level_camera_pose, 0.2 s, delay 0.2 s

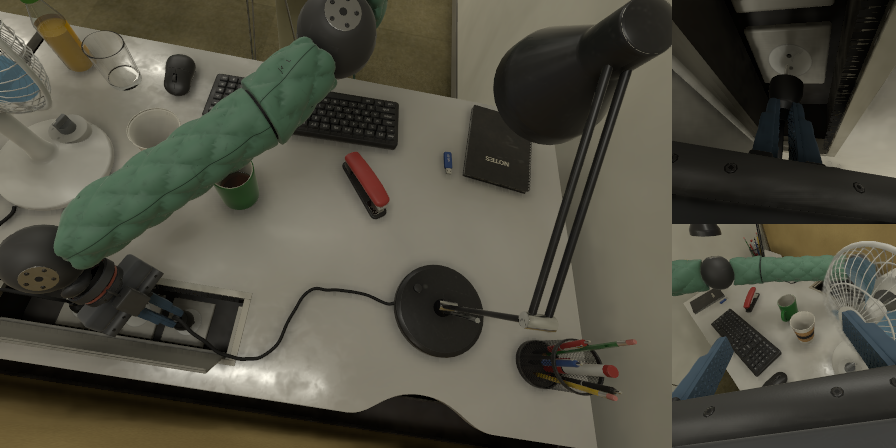R -479 188 583, 68 38 -63, -69 4 -72, 110. L -234 603 56, 50 83 -26, 47 -1 88, 10. Camera 1350, 9 92 37, 100 -10 0
R380547396568538437431504428110 L442651264550583474547499588010

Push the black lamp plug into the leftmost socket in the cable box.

L441655264551581473548499588000
